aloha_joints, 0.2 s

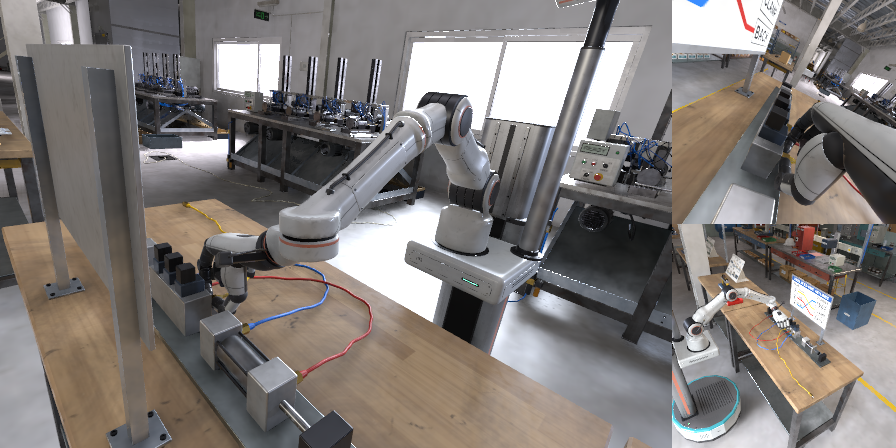R joints -5 52 67 -82 85 102, 791 -136 42, 17 -27 -95, -8 -96 26, 0, tips 21 51 154, 26 80 158, 9 64 89, -14 61 79, -31 59 72. Torso joints 518. Base. Camera 1067 422 445, -68 -64 -35, -71 70 11
[-0.091, 0.902, 1.177, -1.429, 1.491, 1.783, 0.00, 0.021, 0.051, 0.154, 0.026, 0.080, 0.158, 0.009, 0.064, 0.089, -0.014, 0.061, 0.079, -0.031, 0.059, 0.072, 0.518, 0.000, 0.000, 0.000]

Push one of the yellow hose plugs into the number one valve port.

[-0.091, 0.888, 1.200, -1.432, 1.483, 1.791, 0.00, 0.028, 0.072, 0.143, 0.031, 0.057, 0.143, 0.009, 0.064, 0.089, -0.014, 0.061, 0.079, -0.030, 0.059, 0.072, 0.518, 0.000, 0.000, 0.000]
